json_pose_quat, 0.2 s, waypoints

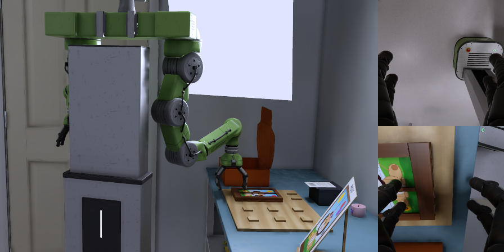R 346 -357 59, 0 -1 -100, -27 96 -1, 92, tips 19 -61 146, 18 47 147, -18 47 147, -18 -62 146. L 356 392 187, 0 0 -100, 0 -100 0, 126, tips 18 74 147, 18 -74 147, -18 -74 147, -18 74 147. Base. Camera -1335 -558 560, 96 22 -14, 23 -97 3
{"right": {"position": [0.346, -0.357, 0.059], "rotation": [0.001, -0.134, 0.991, -0.003], "gripper": 0.092, "thumb": [0.019, -0.061, 0.146], "index": [0.018, 0.047, 0.147], "middle": [-0.018, 0.047, 0.147], "ring": [-0.018, -0.062, 0.146]}, "left": {"position": [0.356, 0.392, 0.187], "rotation": [0.001, -1.000, 0.000, 0.001], "gripper": 0.126, "thumb": [0.018, 0.074, 0.147], "index": [0.018, -0.074, 0.147], "middle": [-0.018, -0.074, 0.147], "ring": [-0.018, 0.074, 0.147]}, "base": [0.000, 0.000, 0.000]}

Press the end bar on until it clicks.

{"right": {"position": [0.336, -0.360, 0.091], "rotation": [0.001, -0.134, 0.991, 0.002], "gripper": 0.083, "thumb": [0.019, -0.049, 0.147], "index": [0.018, 0.048, 0.147], "middle": [-0.018, 0.048, 0.146], "ring": [-0.018, -0.051, 0.146]}, "left": {"position": [0.355, 0.392, 0.187], "rotation": [0.001, -1.000, 0.000, 0.000]}}
